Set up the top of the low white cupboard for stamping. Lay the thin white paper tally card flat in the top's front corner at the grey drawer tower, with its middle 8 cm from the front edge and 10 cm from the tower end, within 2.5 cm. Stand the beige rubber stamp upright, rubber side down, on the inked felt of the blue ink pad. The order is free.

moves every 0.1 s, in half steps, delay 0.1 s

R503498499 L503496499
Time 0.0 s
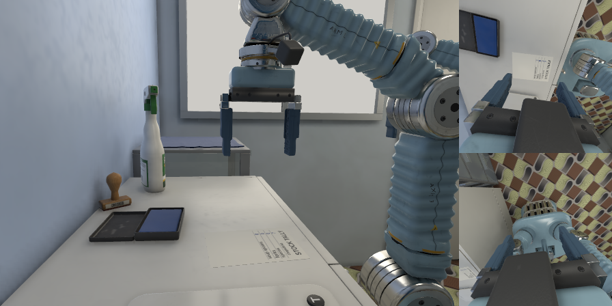C510 R623517433500600500599500511094e678498391 L513518358500600500599500512094e583497361

L495498502502498501500
L483502508505492504493
L465506514510486507500
L449510523517478510494
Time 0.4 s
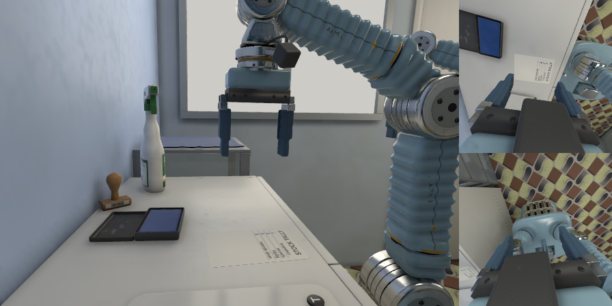C510 R623517433500600500599500511094e679498391 L510518359498600502599502516087e582497361

R501496498 L436514527520474514500
L430514531519472516494
L427514532522470515500
L425512531522470515494
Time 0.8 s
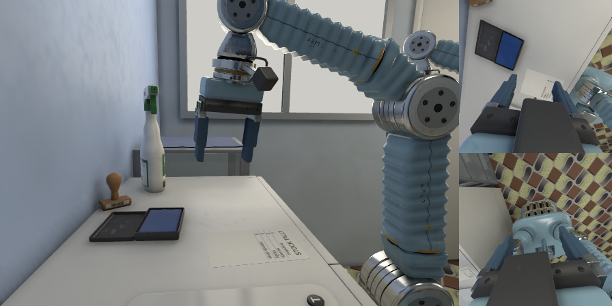C510 R623517433500600500599500511094e678498391 L496522365487598514594507534075e577497361

L425514531521470517500
L425512533521470517495e480502508
L425512531523470517500e482502509
L426512529523470517494
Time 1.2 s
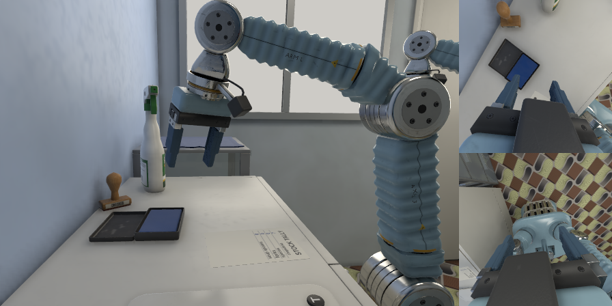C510 R623517433500600500599500511094e678498391 L480525372473593524583510555064e571498362

L425512531524470516500
L424512530522470515494
L425512528521470517500
L425510528521470517495
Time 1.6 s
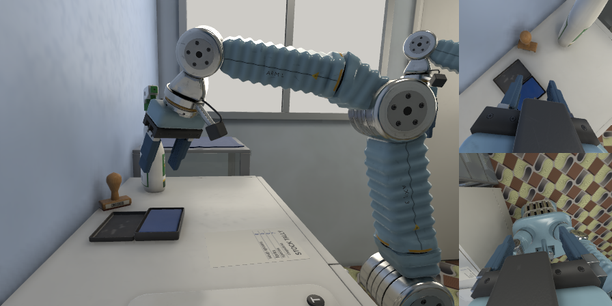C510 R623517433500600500599500511094e678498391 L464529379458585531568507573052e567499363

L427510527521470517500
L430510527521472517500
L444506520518476513500
L460504514513482510500
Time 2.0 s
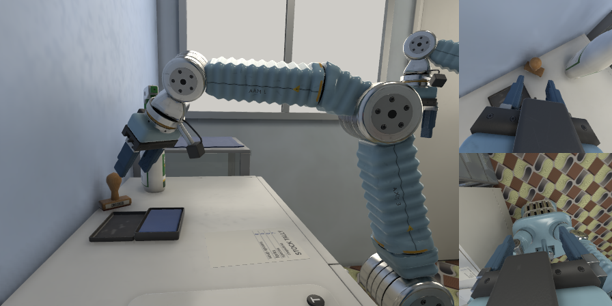C510 R623517433500600500599500511094e678498391 L449532384443575532551502586047e562500363

L479500508506490507500
L492498503503496504497
L498496499502500501497
hold
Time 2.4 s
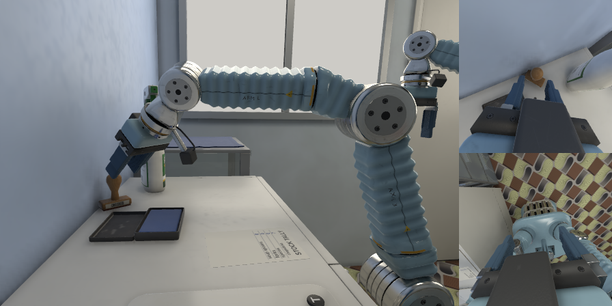C510 R623517433500600500599500511094e679498391 L444532386438572532546500589044e560500363

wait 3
L503496499
L504494497
L504492497
hold
hold
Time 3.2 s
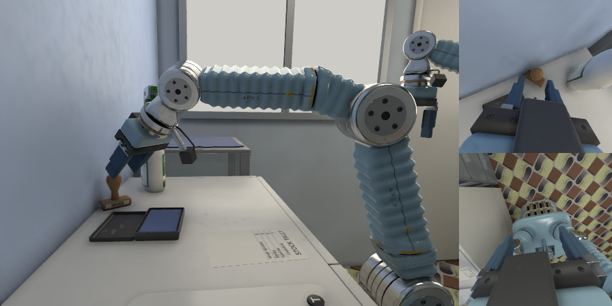C510 R623517433500600500599500511094e678498391 L445532386438572532546500589044e560500363

hold
L496506505
L486518511500498500500
L477528516
L473530516
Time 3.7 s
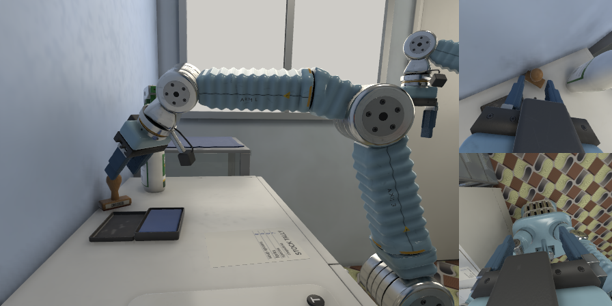C510 R623517433500600500599500511094e678498391 L443534387438572532545500589044e559501363

L477524511
L485514508
L494504504
hold
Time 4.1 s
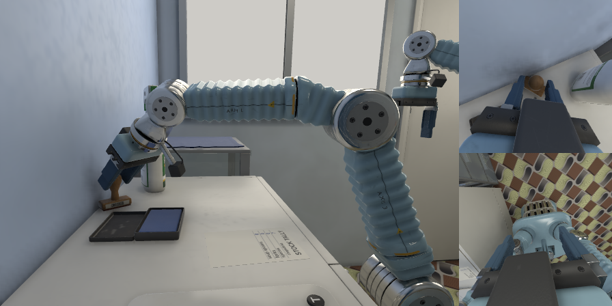C510 R623517433500600500599500511094e679498391 L438540390438572531545500589044e554502363

hold
L503496499500500500460
L503496499500500500460
L503496499500500500461
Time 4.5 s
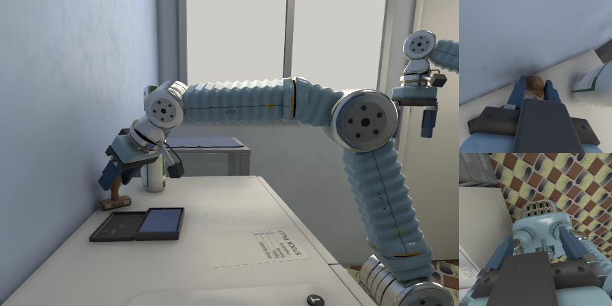C510 R623517433500600500599500511094e679498391 L438540390438572531545500589032e554503363

hold
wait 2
L509482495
L518466491
L533448482499494502500
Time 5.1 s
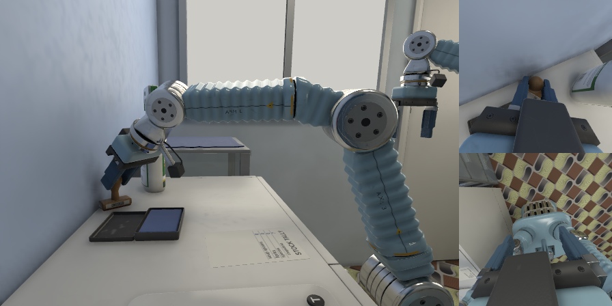C510 R623517433500600500599500511094e679498391 L438539390438572531545500589029e554502363

L542444476500484500500
L546458469500474500500e552484516
L542482467500468500500
L538498467500464500500
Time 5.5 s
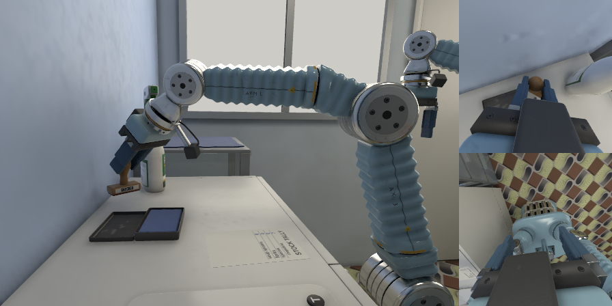C510 R623517433500600500599500511094e679498391 L446530386435572525536500593029e563500364

L538500467500462500500
L539500465498462499500
L540500466498462499500
L540500466500462500500
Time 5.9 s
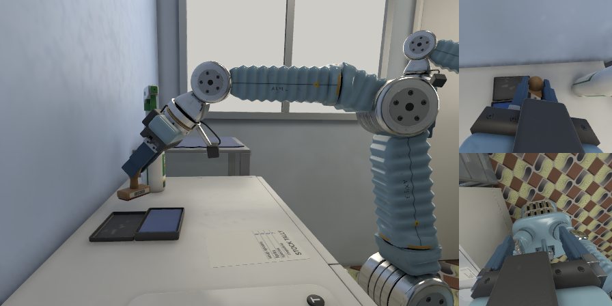C510 R623517433500600500599500511094e678498391 L454530379431572507510500600029e574498369

L540500466500462500500
L540500466500462500500
L542502467500462500500
L540502468501464498500e523506531
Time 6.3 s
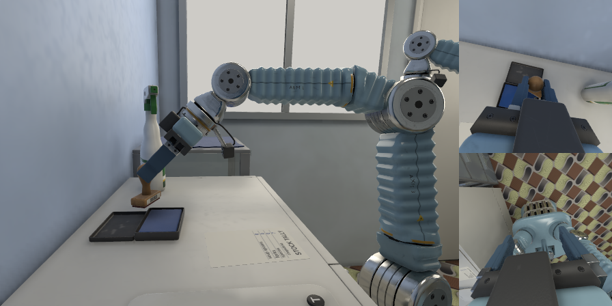C510 R623517433500600500599500511094e678498391 L462531372431572487482500598029e582498378

L536500471500468500500e518504518
L529498476500474500500e514502509
L520496485500482500500e508500506
L512498493
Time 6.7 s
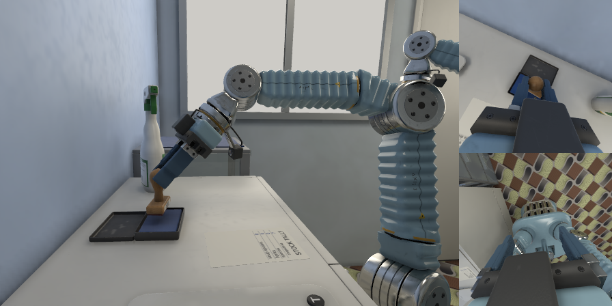C510 R623517433500600500599500511094e678498391 L469532366436572472460500592029e586499382

L506498496
hold
L501496498
L501498498
L501506498
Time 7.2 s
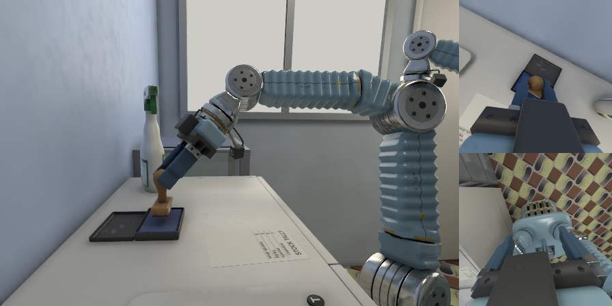C510 R623517433500600500599500511094e678498391 L470532366437572470457500590029e586499383

L500514500
L500518500
L503514499
L504506497
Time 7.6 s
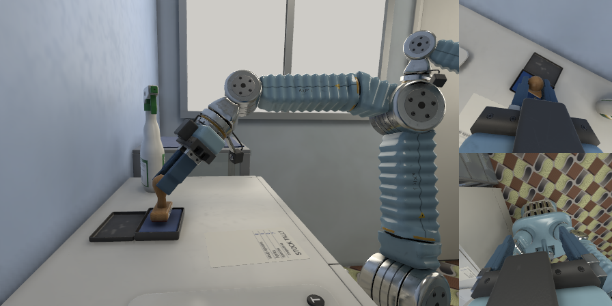C510 R623517433500600500599500511094e678498391 L470535366437572470457500590029e586499383

L503500499
hold
hold
L501496498500500500523
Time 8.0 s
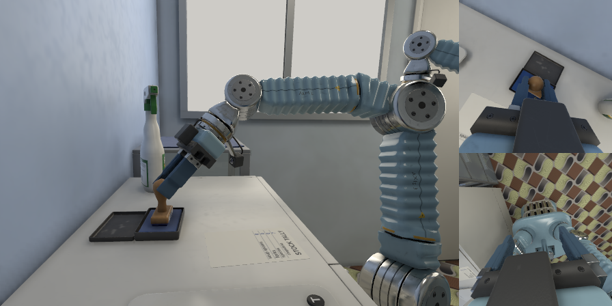C510 R623517433500600500599500511094e678498391 L470537366437572470457500590029e587499383

hold
hold
hold
L504494500
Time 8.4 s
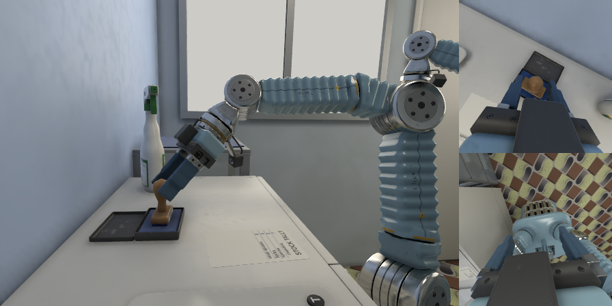C510 R623517433500600500599500511094e678498391 L470537366437572470457500590052e586499383

L512486503
L524476505
L547472500502506496500
L567478490503512495495
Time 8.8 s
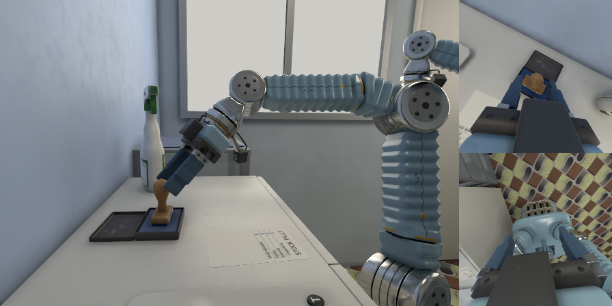C510 R623517433500600500599500511094e678498391 L473534367437572470457500590052e589499383

L579500469502520490500
L582522453503524488494
L583534446503526488500
L586534445503528488500
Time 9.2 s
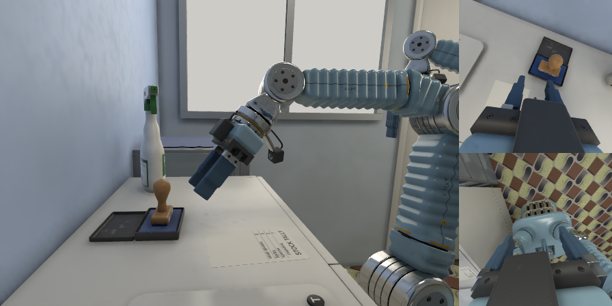C510 R623517433500600500599500511094e678498391 L489536360438577481471500596044e603499375

L583532446502528486500e564520440
L571528452502524487500e549518461
L545518470502514492500e527510499
L519504489500504496497e505502527
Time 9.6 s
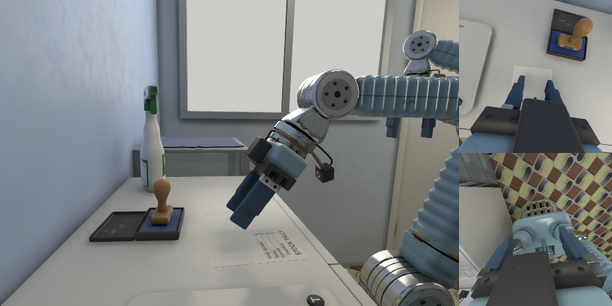C510 R623517433500600500599500511094e678499391 L505542350442581494489500599044e616503363

L504498497e494498537
L511502492501502498500e500500520
L520506485502506496500
L519504487501506498500
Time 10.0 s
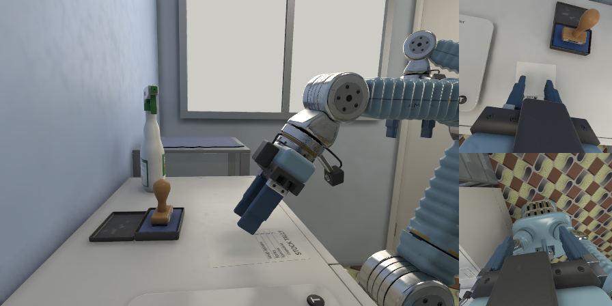C510 R623517433500600500599500511094e678498391 L507543349444582495491500600041e617504368

hold
L504498497
L501498498
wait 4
L499498497
hold
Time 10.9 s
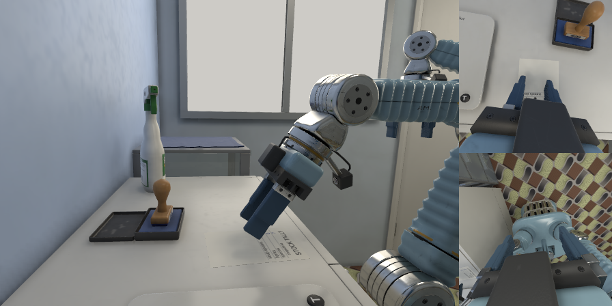C510 R623517433500600500599500511094e678498391 L509544347444583496493500600041e619504367

hold
hold
L502508501
L502520501
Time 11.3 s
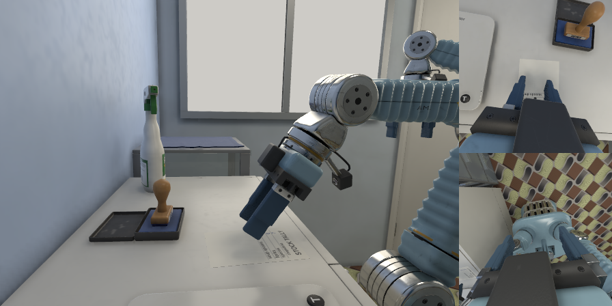C510 R623517433500600500599500511094e678498391 L509544347444583496493500600041e619504367

L502528501501502498500
L503528499
L501524498
L501516498
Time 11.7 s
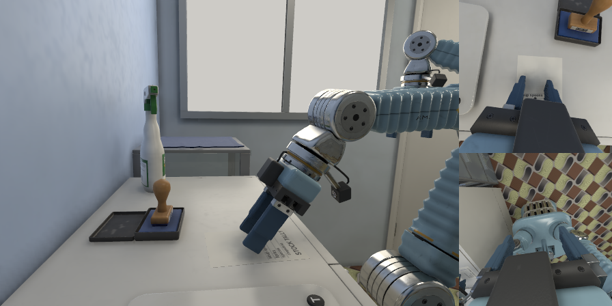C510 R623517433500600500599500511094e678498391 L509550348445583497494500600041e619504366

hold
L503502499
hold
hold
L500502518
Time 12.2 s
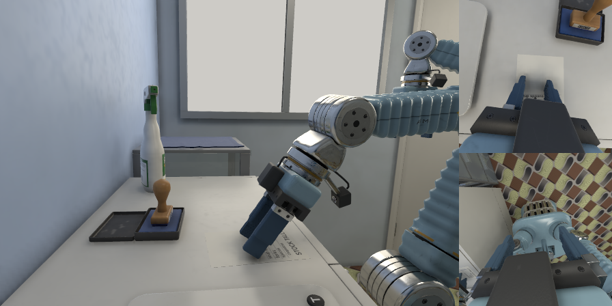C510 R623517433500600500599500511094e678498391 L509552348444583497494500600041e619504366

L500502538
L498502565500502500500
L495502584
L496502598e500504538
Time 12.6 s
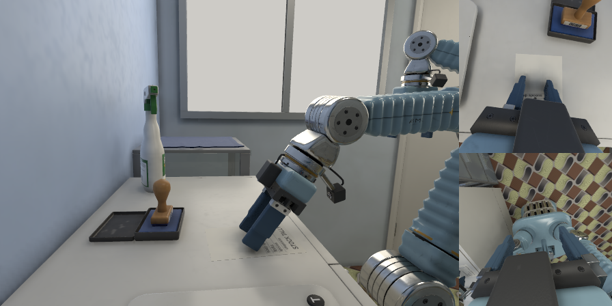C510 R624517433500600500599500511094e678498391 L509552355444583497494500600040e620505368

L497504600501502498500e497504539
L496504602501504498500e494502535
L496504602
L495504604500504500500
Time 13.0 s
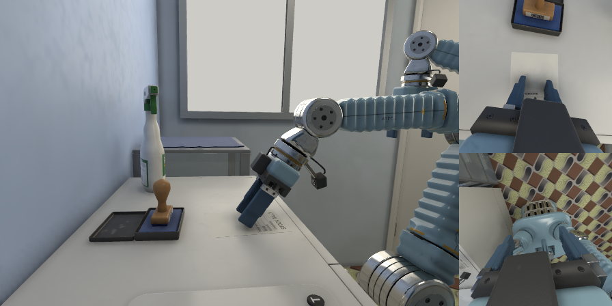C510 R624517433500600500599500511094e678498391 L508552375444583497495500600040e620506376

L495504604
L496504602501504498500
L496504602e482502538
L496504602501504498500e482504542
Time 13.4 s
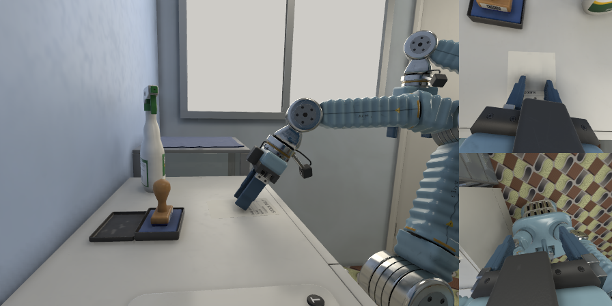C510 R624517433500600500599500511094e678498391 L507552396444583498497501600040e618506383

L495504604e479504543
L496504602e478504543
L496504602502504501500e477506544
L495504599e474508545
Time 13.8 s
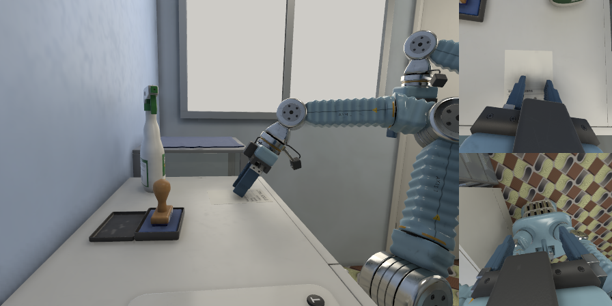C510 R624517433500600500599500511094e678498391 L506552417444583499499501600040e614507392

L497504596501504498500e474510545
L497504576e476510537
L498504556e484506525
L500504529
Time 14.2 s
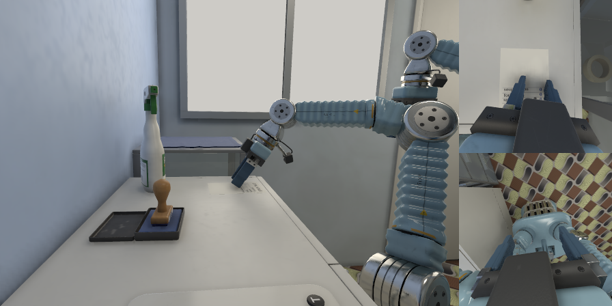C510 R624517433500600500599500511094e678498391 L505552436444583500501500600040e609509401

L498504513500502500500
L499504502
hold
L500502500
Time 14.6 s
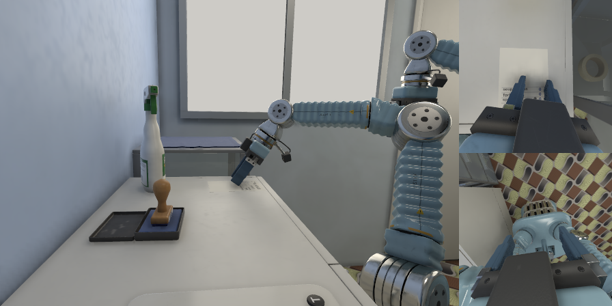C510 R624517433500600500599500511094e678498391 L505552439444583501501500600040e608509402

L500492500
L501476498500500500514
L507454490
L518444480500500500533
L533458467
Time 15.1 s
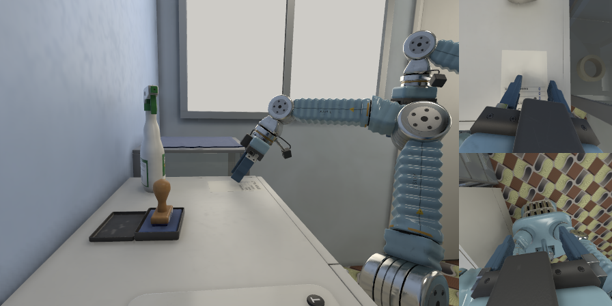C510 R623517433500600500599500511094e678498391 L505547439444583500501500600054e608509401

L545478457500500500525
L539492461
L527496471
L514498485
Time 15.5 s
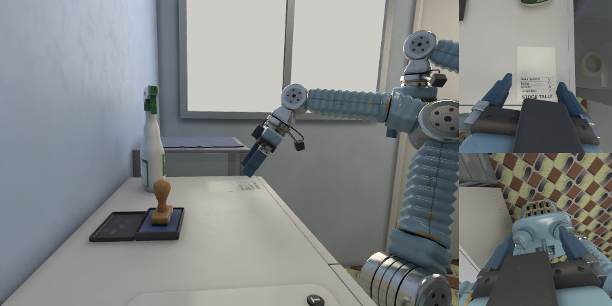C510 R624517433500600500599500511094e678498391 L513542432444583501502500600093e615508394

hold
hold
hold
hold
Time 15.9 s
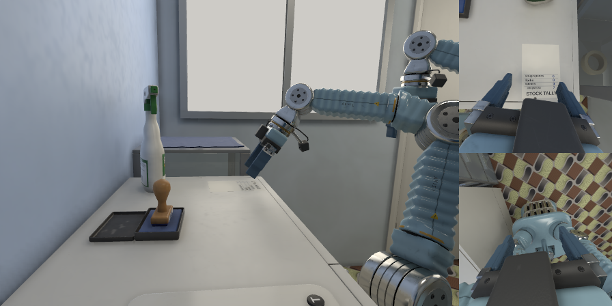C510 R623517433500600500599500511094e678498391 L514542430444583501501500600093e617508393

hold
hold
hold
hold
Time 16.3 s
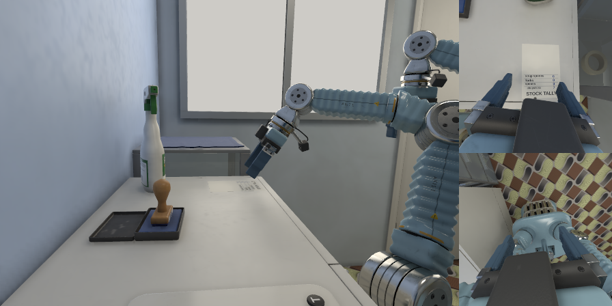C510 R623517433500600500599500511094e678498391 L514542430444583501501500600093e617508393

hold
hold
hold
hold
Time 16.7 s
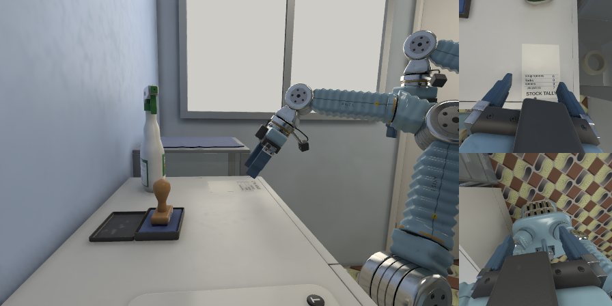C510 R623517433500600500599500511094e678498391 L514542430444583501501500600093e617508393

done
